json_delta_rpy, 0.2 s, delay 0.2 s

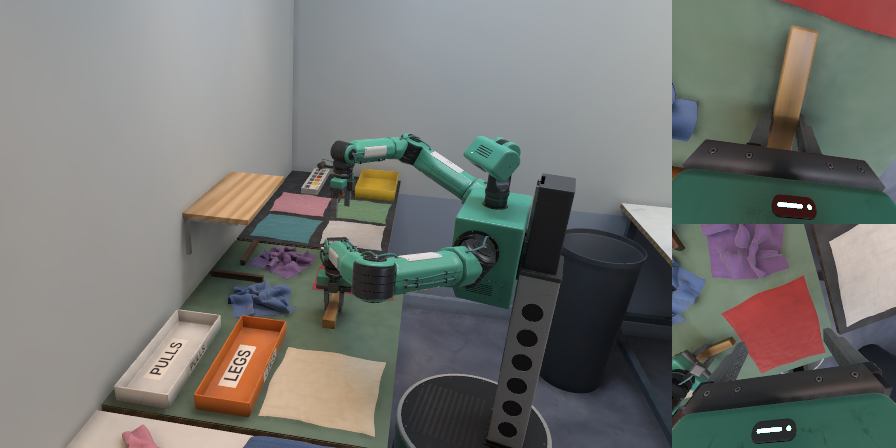R 578 13 1036, 0 0 -100, 0 -100 0, 110. L 470 310 819, 1 -1 -100, -97 -24 -1, 33. Base. Camera -82 1708 1754, 34 -85 -39, -92 -39 5

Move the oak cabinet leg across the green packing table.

{"left": {"position": {"x": -0.6, "y": 1.9, "z": 9.0}, "grip": 0.26}}
